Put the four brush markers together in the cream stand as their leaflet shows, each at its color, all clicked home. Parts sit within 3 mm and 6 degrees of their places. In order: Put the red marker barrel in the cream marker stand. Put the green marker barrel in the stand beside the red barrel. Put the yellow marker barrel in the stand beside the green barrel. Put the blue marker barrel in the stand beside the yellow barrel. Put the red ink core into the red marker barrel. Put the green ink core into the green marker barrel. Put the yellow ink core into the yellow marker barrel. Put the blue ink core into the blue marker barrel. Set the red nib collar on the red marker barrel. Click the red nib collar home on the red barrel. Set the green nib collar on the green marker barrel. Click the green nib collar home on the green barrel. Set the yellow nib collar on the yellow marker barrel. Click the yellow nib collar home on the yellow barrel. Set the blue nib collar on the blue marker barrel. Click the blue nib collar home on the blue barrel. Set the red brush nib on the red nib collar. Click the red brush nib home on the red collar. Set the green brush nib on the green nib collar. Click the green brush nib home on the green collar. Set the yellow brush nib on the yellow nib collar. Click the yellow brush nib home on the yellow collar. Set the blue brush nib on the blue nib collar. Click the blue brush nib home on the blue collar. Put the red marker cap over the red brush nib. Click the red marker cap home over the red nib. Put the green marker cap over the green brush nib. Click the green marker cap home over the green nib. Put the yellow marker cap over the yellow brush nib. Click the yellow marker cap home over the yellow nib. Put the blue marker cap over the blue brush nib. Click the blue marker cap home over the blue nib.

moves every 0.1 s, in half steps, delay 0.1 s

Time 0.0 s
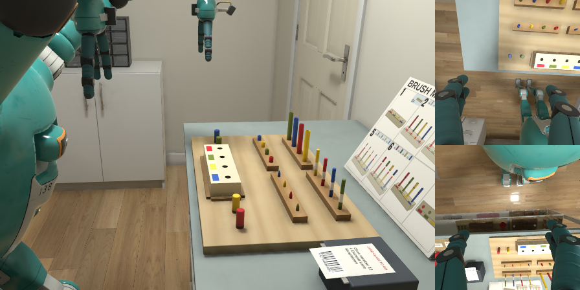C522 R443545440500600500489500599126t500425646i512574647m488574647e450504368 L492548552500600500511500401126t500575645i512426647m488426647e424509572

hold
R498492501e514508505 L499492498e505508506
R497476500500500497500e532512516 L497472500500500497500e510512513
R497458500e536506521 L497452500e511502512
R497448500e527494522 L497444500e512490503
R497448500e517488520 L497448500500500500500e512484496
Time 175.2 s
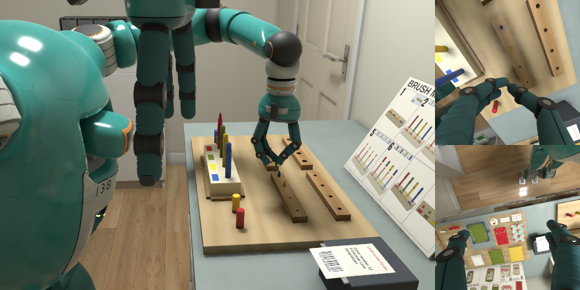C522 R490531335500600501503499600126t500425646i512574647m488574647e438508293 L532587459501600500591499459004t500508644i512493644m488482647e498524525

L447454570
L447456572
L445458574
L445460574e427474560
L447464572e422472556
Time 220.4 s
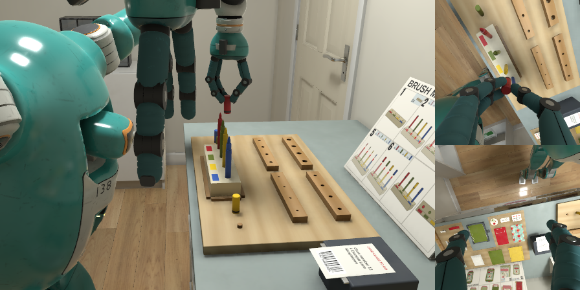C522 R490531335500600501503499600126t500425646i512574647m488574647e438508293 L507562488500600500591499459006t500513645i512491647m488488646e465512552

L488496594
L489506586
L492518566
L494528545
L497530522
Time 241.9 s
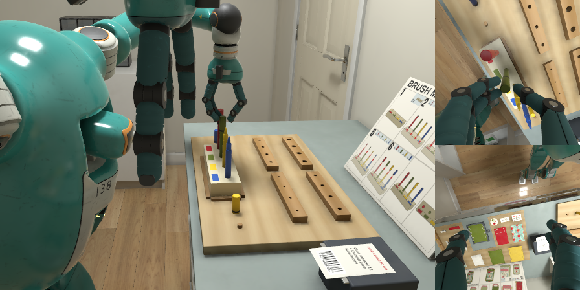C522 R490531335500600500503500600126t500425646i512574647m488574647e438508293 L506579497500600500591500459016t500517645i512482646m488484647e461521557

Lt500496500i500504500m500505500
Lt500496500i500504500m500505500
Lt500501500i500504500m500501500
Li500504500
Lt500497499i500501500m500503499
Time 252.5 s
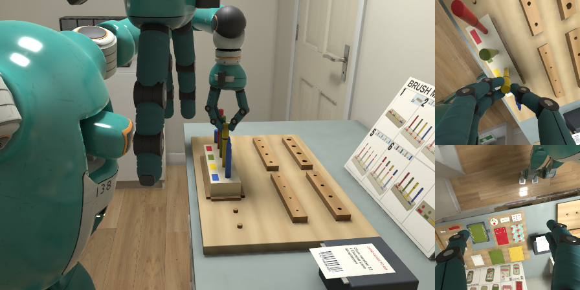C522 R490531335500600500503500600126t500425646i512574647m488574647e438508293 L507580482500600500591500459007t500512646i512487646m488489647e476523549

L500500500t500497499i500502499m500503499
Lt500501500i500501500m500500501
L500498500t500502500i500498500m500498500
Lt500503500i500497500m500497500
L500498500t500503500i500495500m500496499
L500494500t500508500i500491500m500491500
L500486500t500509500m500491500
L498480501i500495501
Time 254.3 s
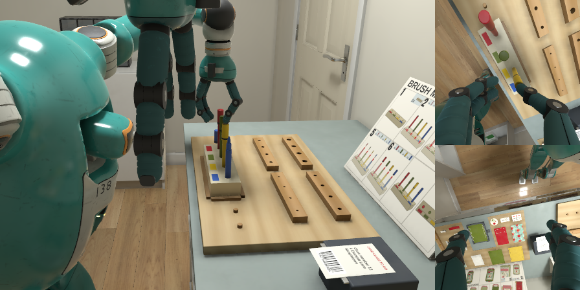C522 R489531335500600501503499600126t500425646i512574647m488574647e438508293 L502576485501600500591499459028t500523645i512477647m488477647e469520553

L496526505t500502501
L496528505
Lt500504503
Lt500506504
L497518502t500507504
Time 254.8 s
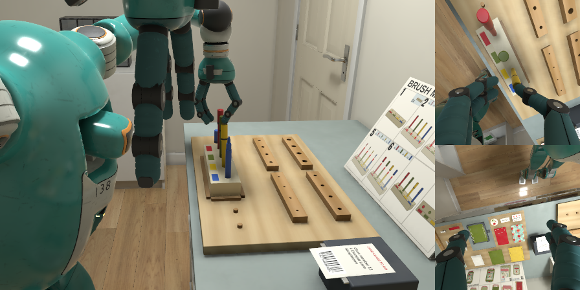C522 R489531335500600501503499600126t500425646i512574647m488574647e438508293 L502577485503600499591496459026t500520643i512477647m488477647e468520553

L497508502t500508505
L498498501t500508505
L503490498t500507504
L512490493
L520492490t500500499
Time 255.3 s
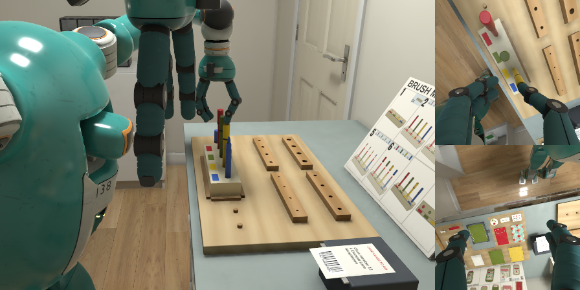C522 R490531335500600500503500600126t500425646i512574647m488574647e438508293 L502575485501600500591499459034t500528648i512477647m488477647e470520552

L526498488t500496498
L526500488
L516502495t500497498
hold
L500500500
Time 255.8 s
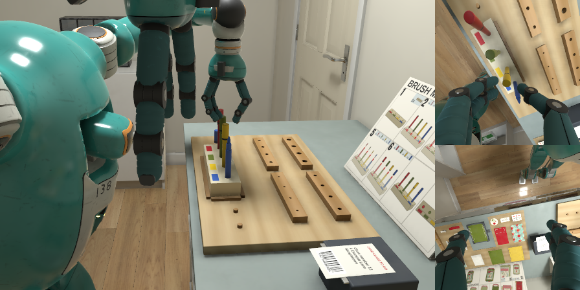C522 R490531335500600500503500600126t500425646i512574647m488574647e438508293 L507575483500600500591500459030t500525646i512477647m488477647e474521549

hold
L500502500t500496500i500505500m500505500
L502512499t500495500i500506500
L502522499i500506500m500505500
L502524499t500495500i500506500m500505500
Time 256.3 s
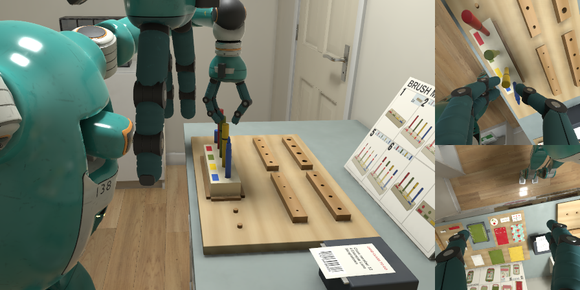C522 R490531335500600500503500600126t500425646i512574647m488574647e438508293 L507577483500600500591500459022t500520645i512482647m488481647e475522549

L502520499t500495500i500506500m500505500
L502512499i500506500m500505500
L500506500t500495500i500506500m500506500
Lt500495500i500506500m500505500
Lt500498500i500506499m500506499
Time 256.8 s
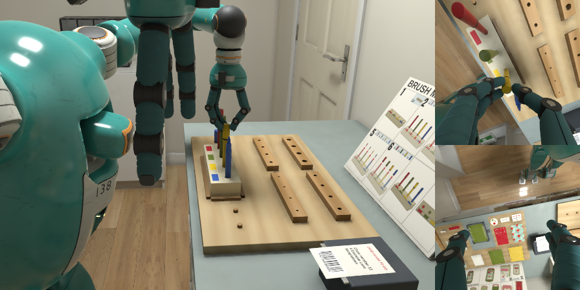C522 R489531335500600500503500600126t500425646i512574647m488574647e438508293 L507580483500600500591500459009t500514646i512489648m488488647e475523549

Lt500498499i500503499m500502499
Lt500495498i500504498m500504498
Lt500490496i500506497m500505497
Lm500506497
L500496500i500507497m500507497
L500490500
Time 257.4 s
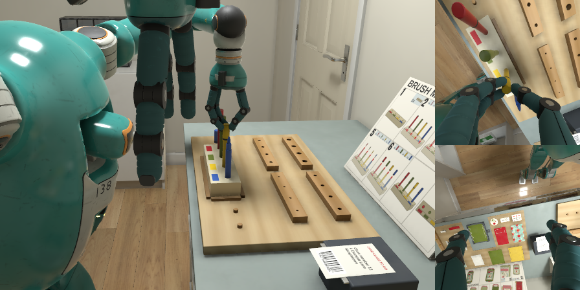C522 R490531335500600500503500600126t500425646i512574647m488574647e438508293 L507579483500600500591500459006t500513645i512491647m488488646e475523549

L500490500
L500492500
hold
hold
hold
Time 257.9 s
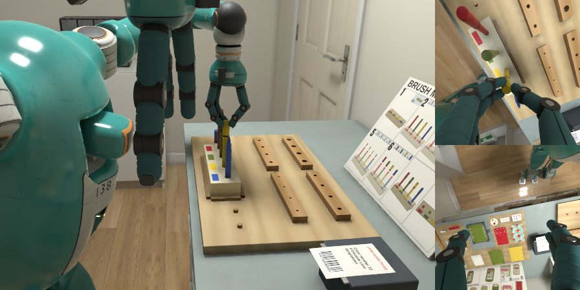C522 R490531335500600500503500600126t500425646i512574647m488574647e438508293 L507578483500600500591500459006t500513645i512491647m488489646e475523549

L500506500t500496498i500503499m500504499
L500512500t500499500i500501500m500501500
L500512500t500502500i500498500m500498500
L500508500t500503500i500497500m500497500
Lt500504500i500496500m500496500
L500500500t500508500i500489500m500492500
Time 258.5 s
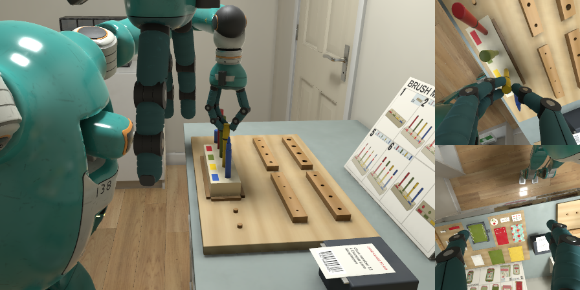C522 R490531335500600500503500600126t500425646i512574647m488574647e438508293 L508580483500600500591500459011t500516645i512489647m488486647e475523550

L500498500t500509500i500486500m500489500
L500494500i500489500m500491500
L500488500m500495500
L500480500
L501468504
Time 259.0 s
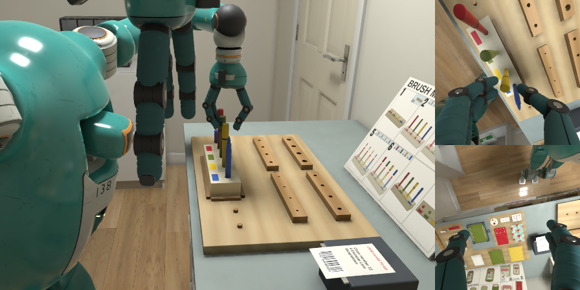C522 R490531335500600500503500600126t500425646i512574647m488574647e438508293 L507578483500600500591500459032t500525646i512476647m488476647e475523549

L499460516e484480505
L496466541e460478520
L494478565e437482532
L492494583
L493504590
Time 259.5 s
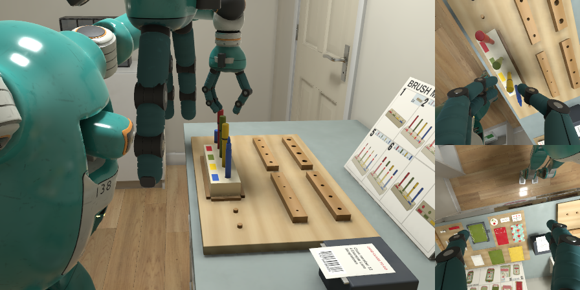C522 R490531335500600501503499600126t500425646i512574647m488574647e438508293 L507570493500600500591500459033t500525646i512475647m488476647e462518555

L491518592
L492522589
L493526588
L493530588
L493534588
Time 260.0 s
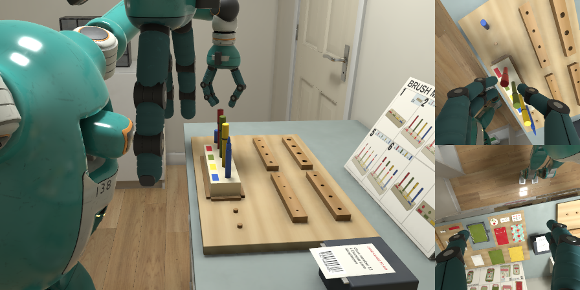C522 R490531335500600501503499600126t500425646i512574647m488574647e438508293 L504575517500600500591500459033t500525645i512475647m488476647e442515561

L492536586
L492540583
L493542580
L492546576
L493550568
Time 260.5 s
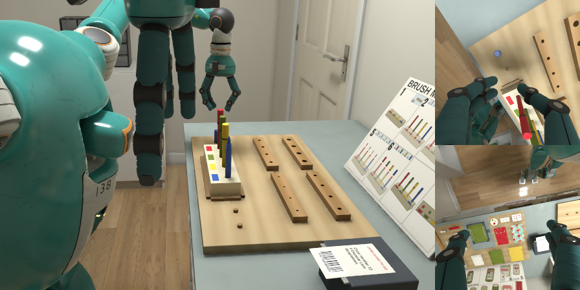C522 R490531335500600501503499600126t500425646i512574647m488574647e438508293 L502586540500600500591500459033t500525645i512475647m488476647e432512561

L496550551
L497546532
L499538516
L499530506
L500520500
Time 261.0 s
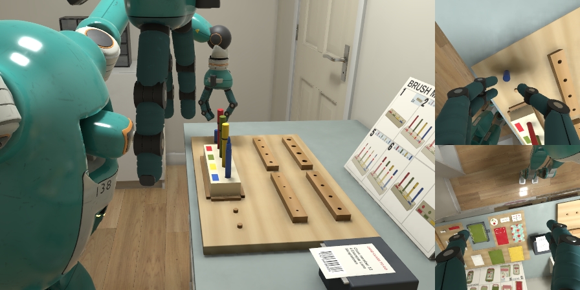C522 R490531335500600500503500600126t500425646i512574647m488574647e438508293 L501598550500600500591500459033t500525645i512475647m488476647e433513561

L500512497
L500508497
L500504500
hold
hold
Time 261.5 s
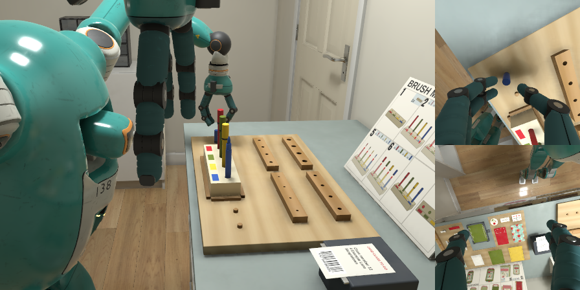C522 R490531335500600500503500600126t500425646i512574647m488574647e438508293 L501601550500600500591500459033t500525645i512475647m488476647e434514561

hold
L499514498t500495500i500506500m500505500
L500528497
L502532499t500495500i500506500m500505500
L500526500t500495500i500506500m500505500
L500518500t500495500i500506500m500505500
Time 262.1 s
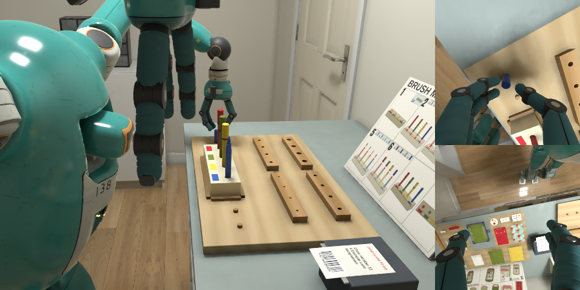C522 R490531335500600500503500600126t500425646i512574647m488574647e438508293 L502606550500600500591500459023t500520645i512481647m488481647e436515562

L500512500t500495500i500506500m500505500
Lt500495500i500506500m500505500
Lt500495500i500506500m500505500
Lt500495500i500506500m500505500
Lt500500499i500502499m500506500
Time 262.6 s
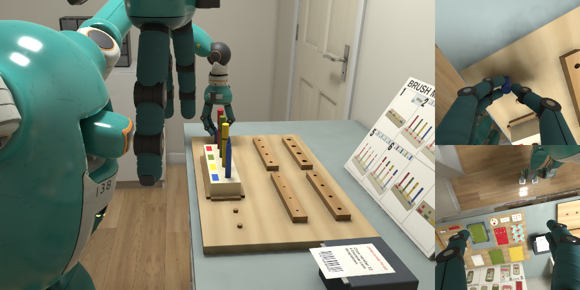C522 R490531335500600500503500600126t500425646i512574647m488574647e438508293 L502608550500600500591500459009t500514646i512488647m488487647e437516562

Lt500497499i500503499m500502499
Lt500493497i500505497m500504498
Lt500490496i500506497m500504497
Lt500493497i500505498m500504498
Li500505498m500505498
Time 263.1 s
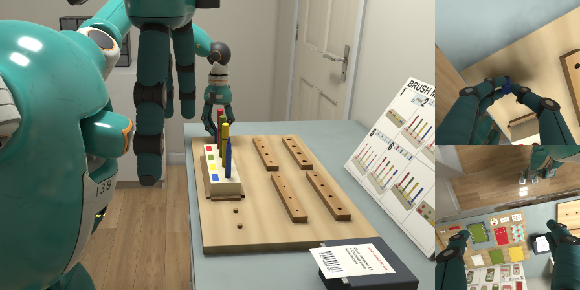C522 R490531335500600500503500600126t500425646i512574647m488574647e438508293 L501608550500600500591500459007t500513645i512490647m488488647e436516562

L500492500t500494498
L500482500m500506498
L500470500t500493498i500506498
L500458497
L501442494e479494498
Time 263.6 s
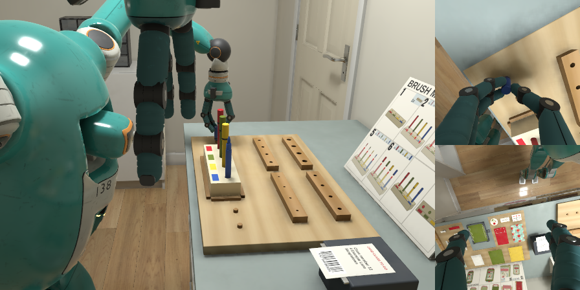C522 R490531335500600500503500600126t500425646i512574647m488574647e438508293 L501603550500600500591500459007t500513645i512490647m488488647e434514561

L502428489
L502416473t500492497
L503410458
L506418441i500507498m500507498
L506428428t500491496i500507497m500507497
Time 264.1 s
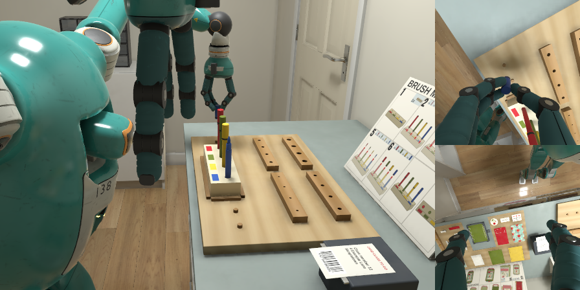C522 R489531335500600500503500600126t500425646i512574647m488574647e438508293 L502582543500600500591500459007t500513646i512490647m488488647e431512561

L508438417
L508446411
L509454406
L508462404
L508470401
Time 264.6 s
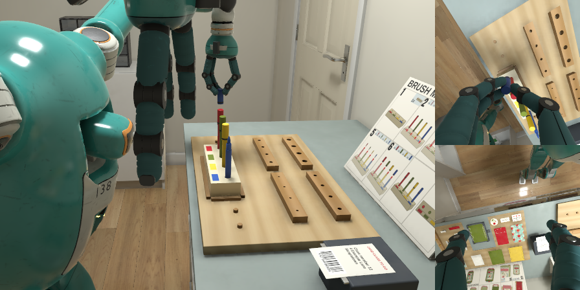C522 R489531335500600500503500600126t500425646i512574647m488574647e438508293 L504567519500600501591500459006t500512645i512490647m488488646e445515560

L509476398e587508480
L510480397e591504472
L509484396e596504461
L509492396e595506454
L508496397e592504446
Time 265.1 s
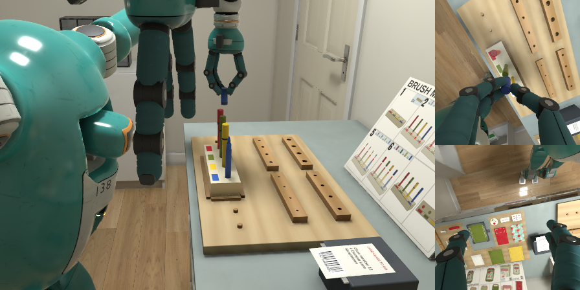C522 R490531335500600500503500600126t500425646i512574647m488574647e438508293 L506561491500600501591500459006t500512645i512490647m488488646e470517551

L508502404e582502443
L508512414
L507518432
L503524450
L501528474
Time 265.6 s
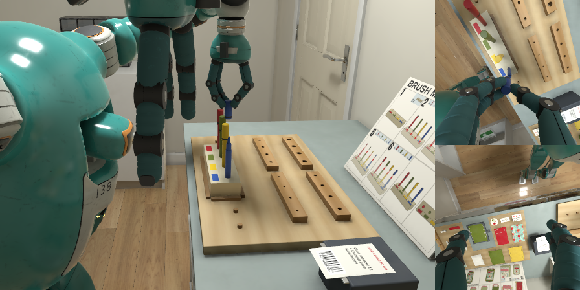C522 R490531335500600500503500600126t500425646i512574647m488574647e438508293 L508564469500600501591500459006t500512645i512490647m488488646e487519538

L501526492
L501520502
L500512500
L500506500
L500504500
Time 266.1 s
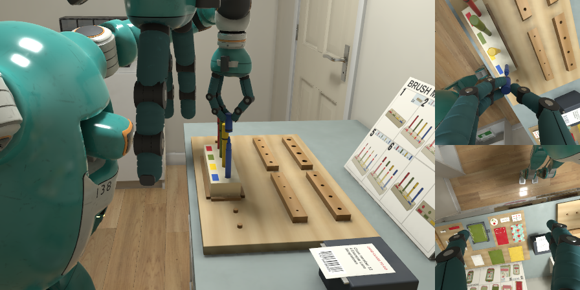C522 R490531335500600500503500600126t500425646i512574647m488574647e438508293 L509569467500600500591500459006t500512645i512490647m488488646e488521537

hold
hold
hold
L501502504
L500504507
L500506507
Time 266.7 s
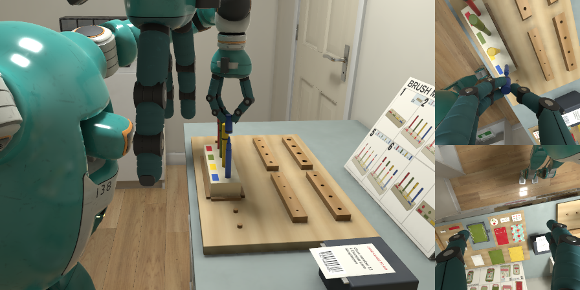C522 R490531335500600500503500600126t500425646i512574647m488574647e438508293 L509570467500600500591500459006t500512645i512490647m488488646e488521538

L501506504
L500512500
L500518500
L500520500
L500520500
